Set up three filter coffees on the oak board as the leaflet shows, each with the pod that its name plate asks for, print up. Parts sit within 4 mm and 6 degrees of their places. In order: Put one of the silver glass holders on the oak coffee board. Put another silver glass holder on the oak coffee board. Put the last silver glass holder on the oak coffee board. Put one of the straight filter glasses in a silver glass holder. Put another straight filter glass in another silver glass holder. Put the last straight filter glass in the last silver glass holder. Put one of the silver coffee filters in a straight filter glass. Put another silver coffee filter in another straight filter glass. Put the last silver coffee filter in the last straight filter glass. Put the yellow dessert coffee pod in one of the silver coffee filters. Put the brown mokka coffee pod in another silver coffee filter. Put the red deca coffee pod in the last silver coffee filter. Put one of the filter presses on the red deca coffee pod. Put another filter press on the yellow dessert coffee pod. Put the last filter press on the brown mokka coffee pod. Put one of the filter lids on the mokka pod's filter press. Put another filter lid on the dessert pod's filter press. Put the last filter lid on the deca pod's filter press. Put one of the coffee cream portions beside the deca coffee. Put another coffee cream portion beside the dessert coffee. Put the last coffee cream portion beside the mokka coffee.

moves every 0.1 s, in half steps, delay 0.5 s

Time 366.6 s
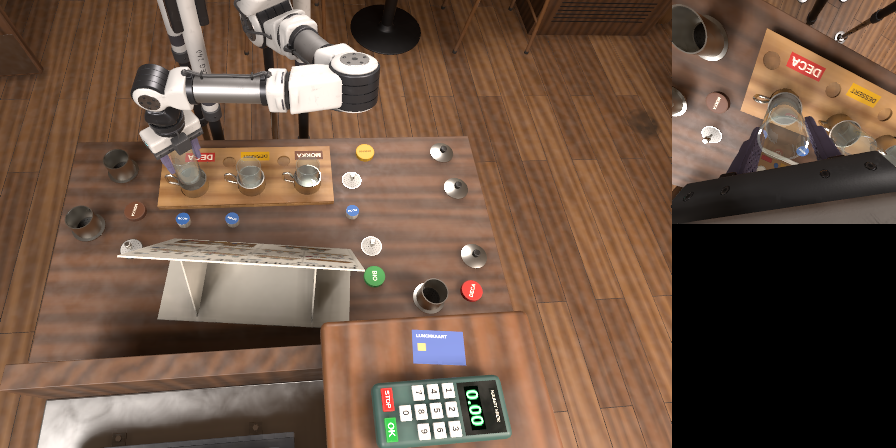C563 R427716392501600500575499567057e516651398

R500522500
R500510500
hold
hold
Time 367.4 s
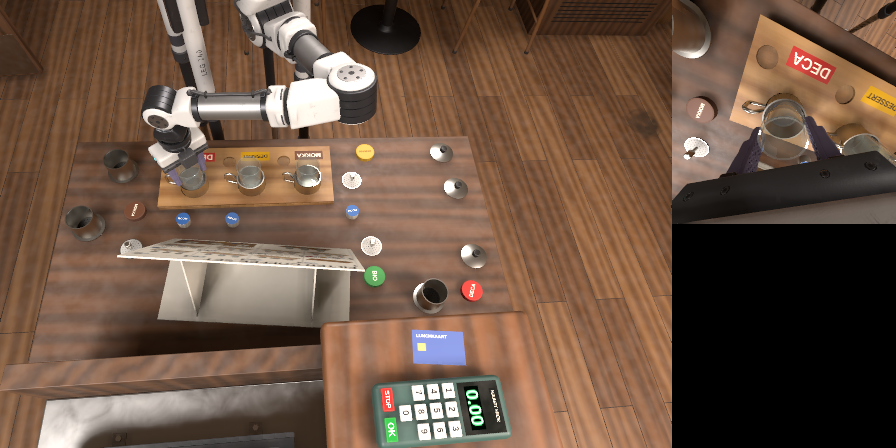C563 R427727392500600500575499566057e516655396

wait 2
R500484500
R500460500
R490446501499502502500
R474450506499506502500
R444464514500518500500
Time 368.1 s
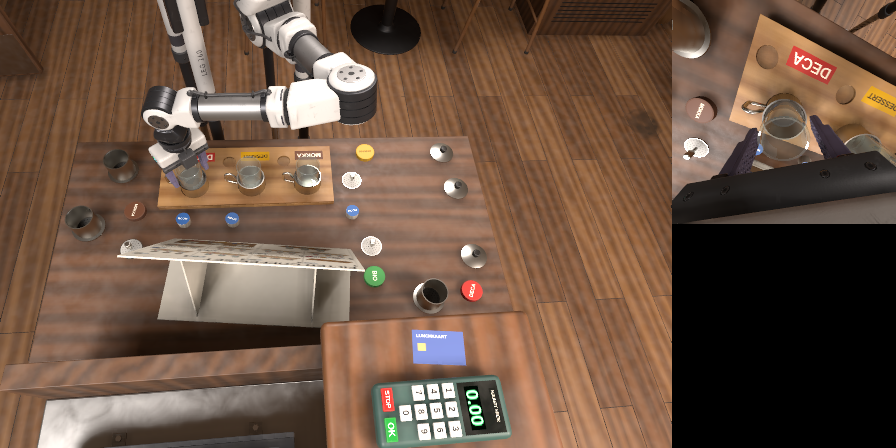C563 R427727392501600500575499566070e516656396

R409482522501534498500e407488457
R381496527500548500500e379496450
R370504530500558500500
R370508530500558500512
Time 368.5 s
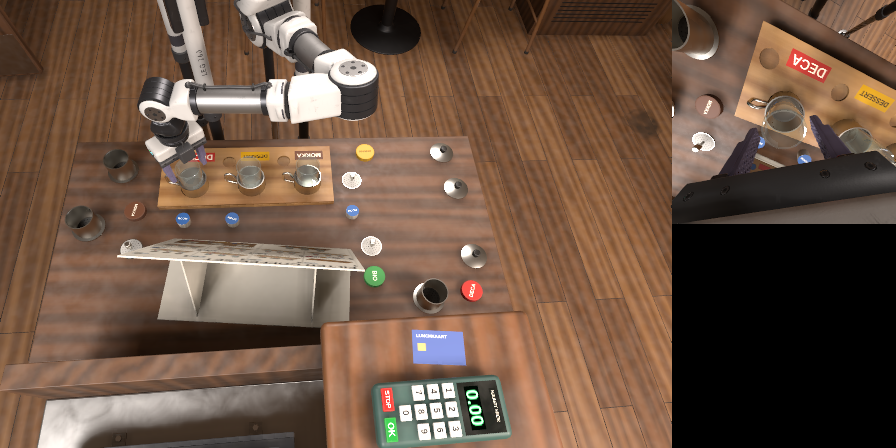C563 R426720392500600500575500566070e516653397

R376514529500554500500
R402524523499540502500
R439534514499524502500
R471530507499510502500e470514497
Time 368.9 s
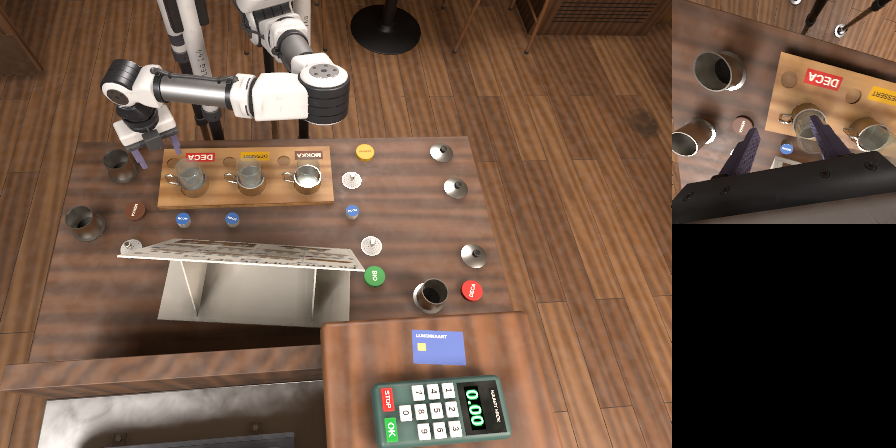C563 R409716396500600500588500548070e499651389

R490516501e491502500
hold
hold
hold
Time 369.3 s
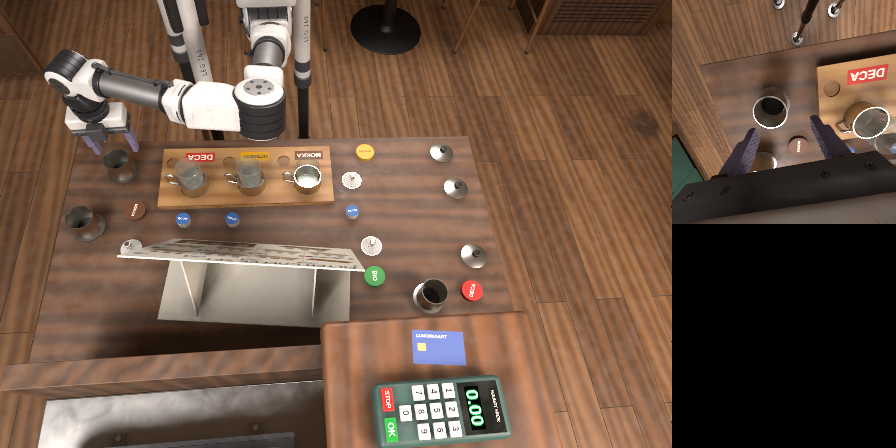C563 R385719402501600500599499512078e472655383

hold
hold
hold
R500512500
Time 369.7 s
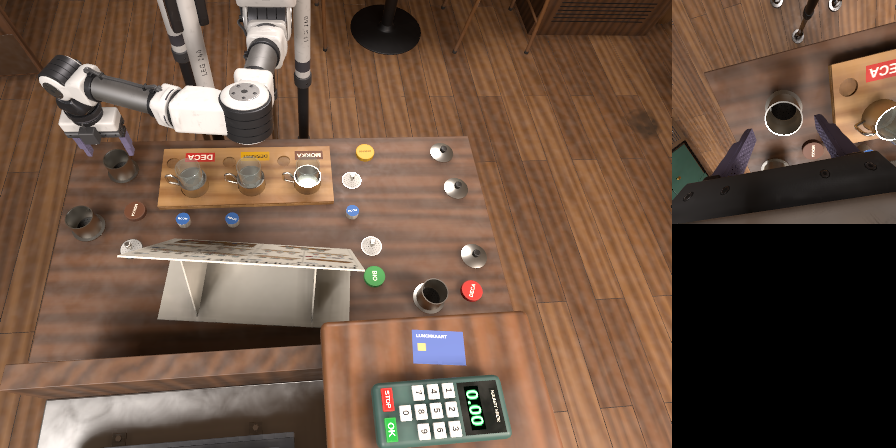C563 R381723403500600500600500508082e468657383

R498524499
R498536499
R501542498
R501544498
R501540498500500500486e499514497
R500532500
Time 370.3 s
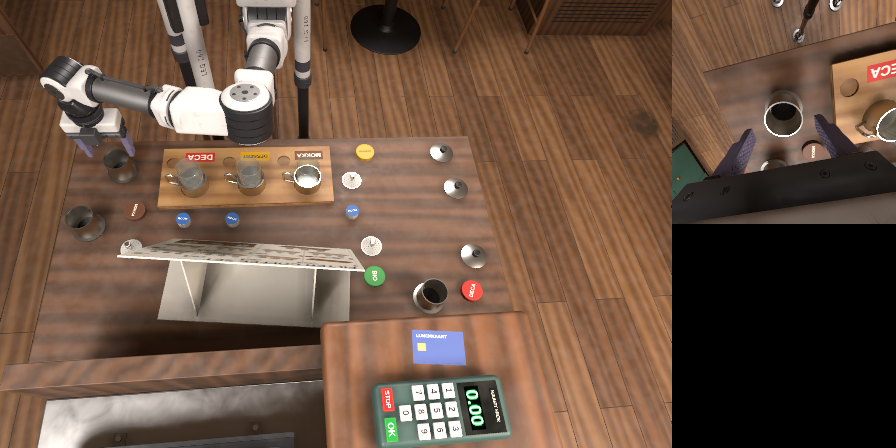C563 R381724403500600500600500508082e469657382

R500522500
hold
hold
hold
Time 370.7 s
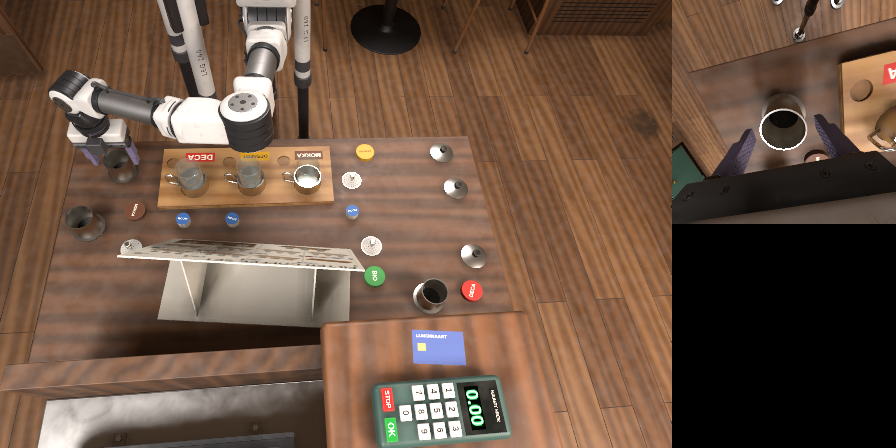C563 R381733403500600500600500508082e468662382

R500500500500500500487
hold
hold
hold
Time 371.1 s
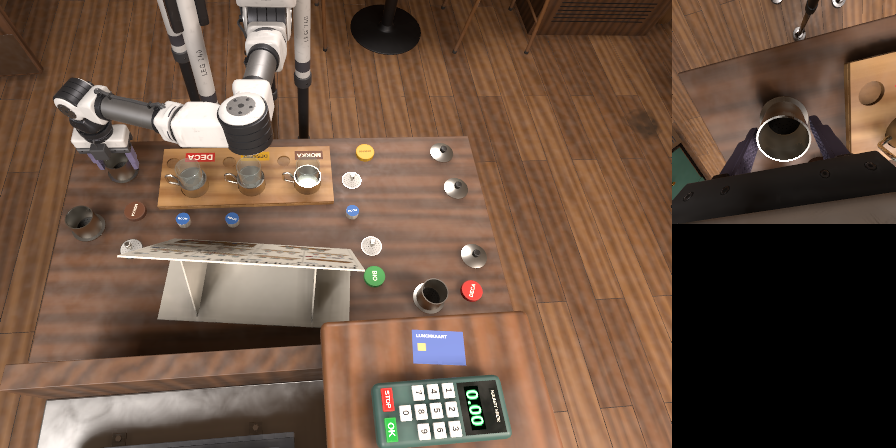C563 R381737403500600500600500508068e467663381

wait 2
R503476499
R508446498
R529418493e537460507
R554406489e562450512
R582410482e591454517
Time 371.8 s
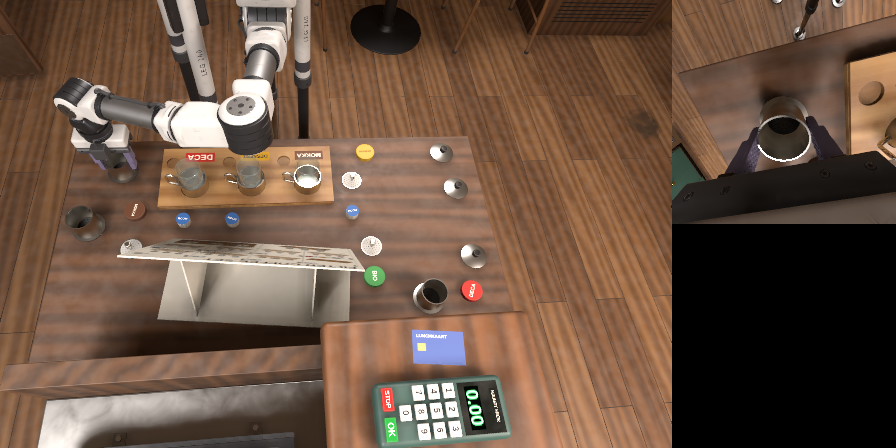C563 R381737403500600500600500508060e467663381

R601424477e611466524
R615440476e620480531
R620452474e622488539
R620462474e623496547
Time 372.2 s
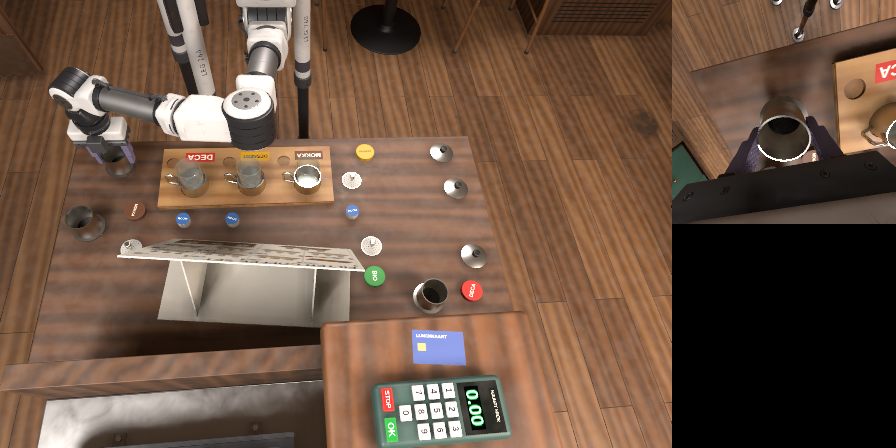C563 R383727402500600500600500508060e471659382

R611472475e609504548
R579496483e574512535
R545516489
R519518495
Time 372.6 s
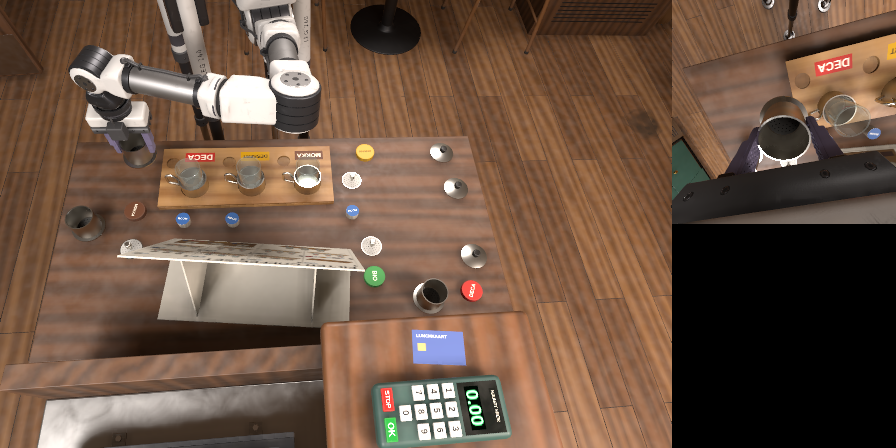C563 R403710398499600499600501508060e493651387

hold
hold
hold
R498514499
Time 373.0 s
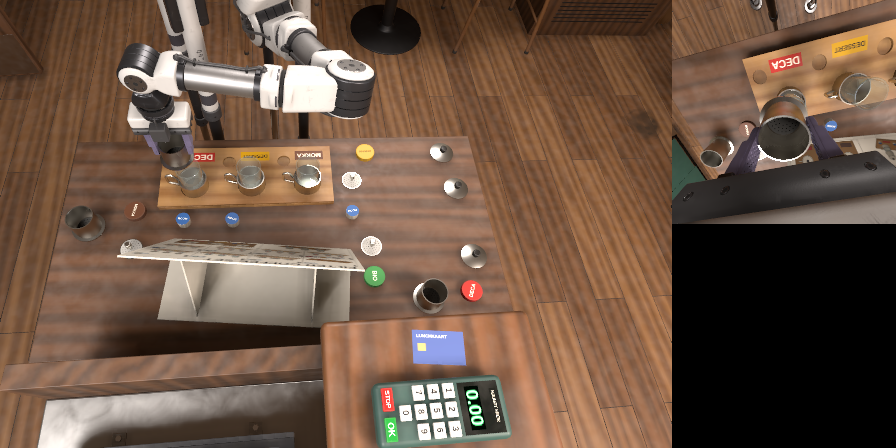C563 R426705393499600500600501508060e516653397

R498528499
R500530500
R501524498
R500514500
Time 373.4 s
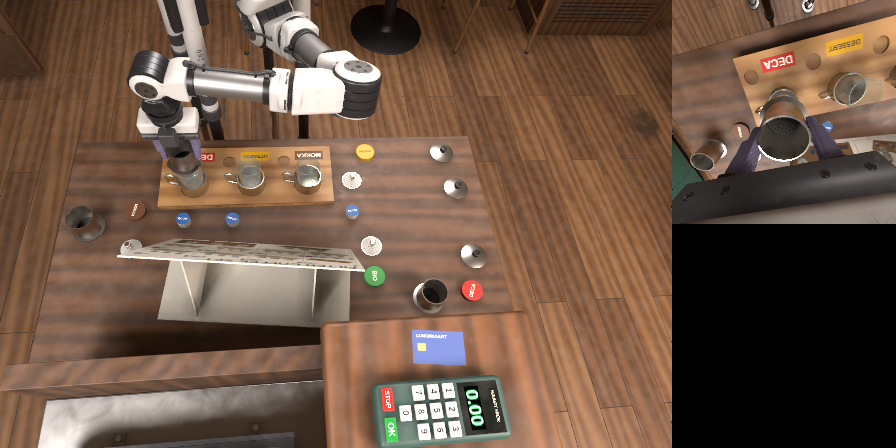C563 R427707392500600500600500508060e517654397

hold
hold
hold
R500500500500500500512
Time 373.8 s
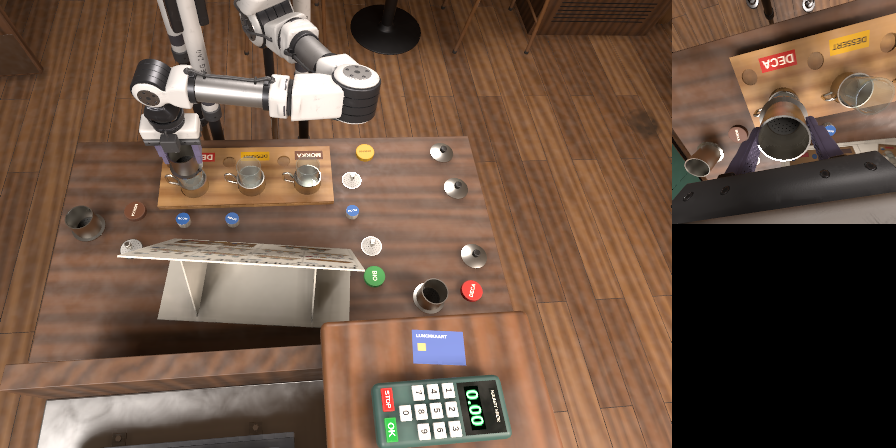C563 R427713392500600500600500508060e517656396

hold
hold
hold
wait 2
R500488500
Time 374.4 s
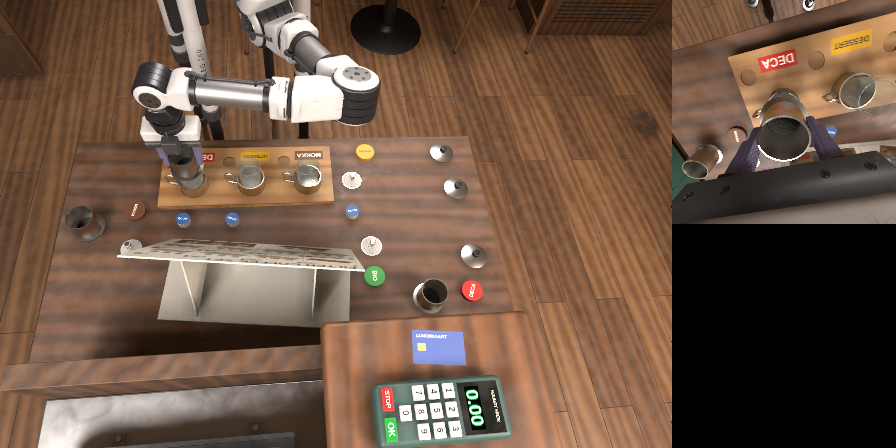C563 R427713392500600500600500508060e517657396

R500464500
R495444497
R487440495e484468500
R464452482e461472487
R434474467e431476472
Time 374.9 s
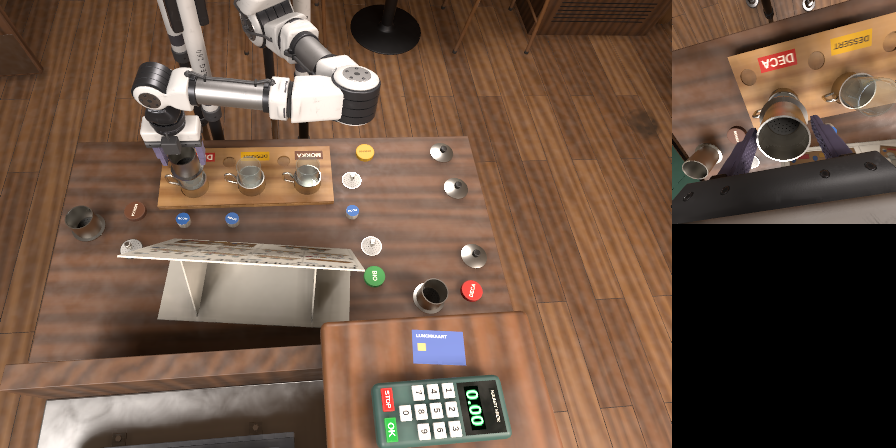C563 R427713392500600500600500508072e517657396

R408496452
R393510446
R387522443500500500510
R386530442e385516467
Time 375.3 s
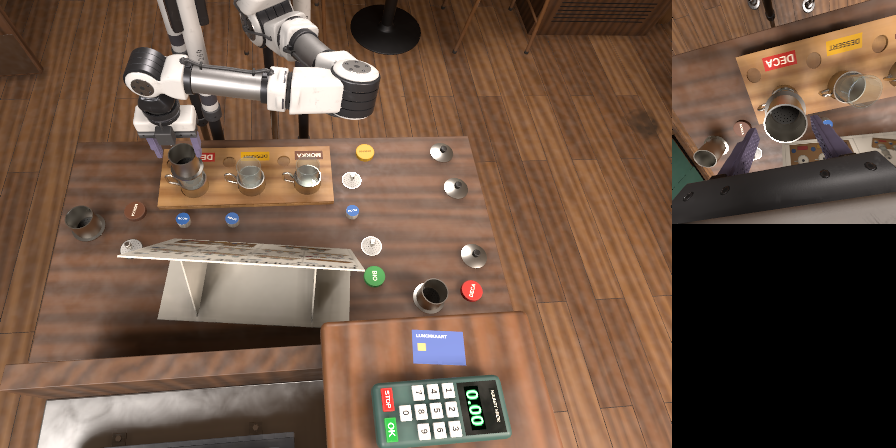C563 R426704392500600500600500508072e516652396

R386536442e388520475
R387540443499500502500e391526482
R395548445e397534487
R404558450e404538494
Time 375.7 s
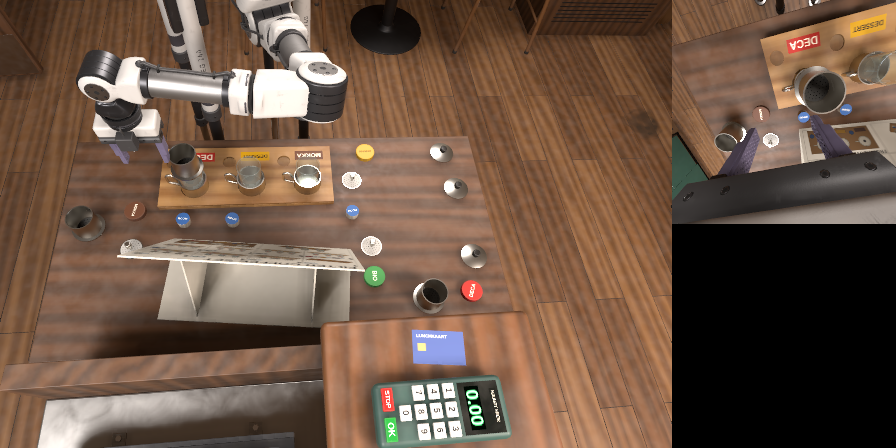C563 R408701383500600500600500508072e498650389

R428562461e428538498
R459558479e460534498
R484544491e489522499
hold
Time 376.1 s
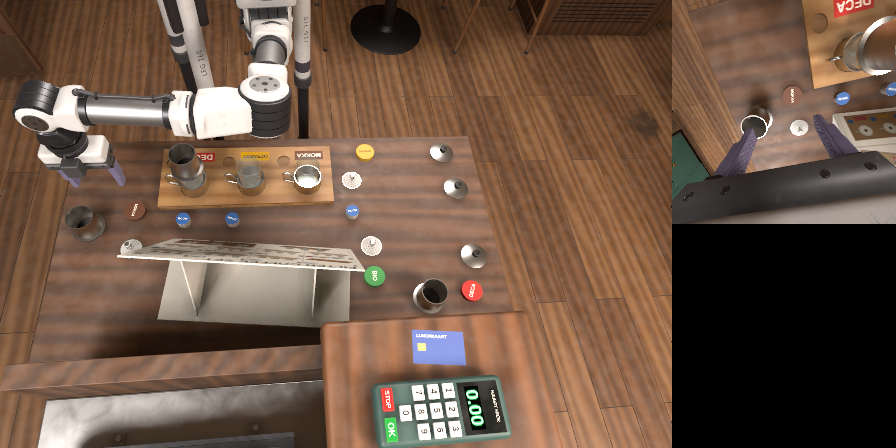C563 R382709369501600501600499508082e468656383

hold
R501500498
hold
R500508500
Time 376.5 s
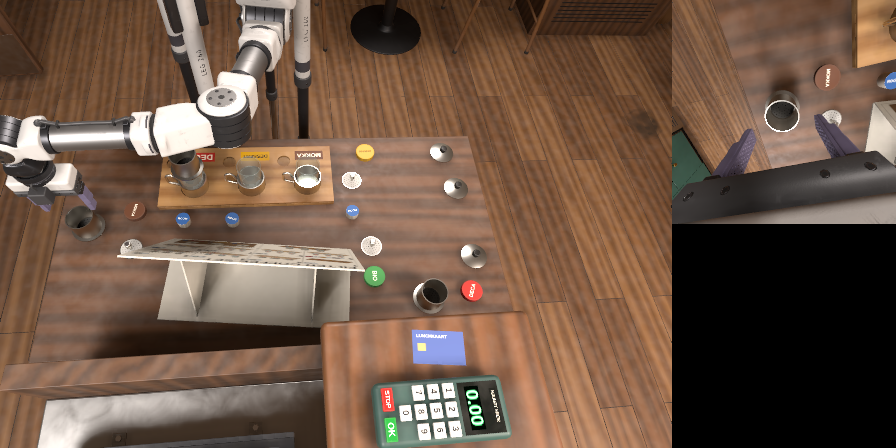C563 R370720363501600501600499508082e458661382

R500518500
R501530498
R501540498
R501546498
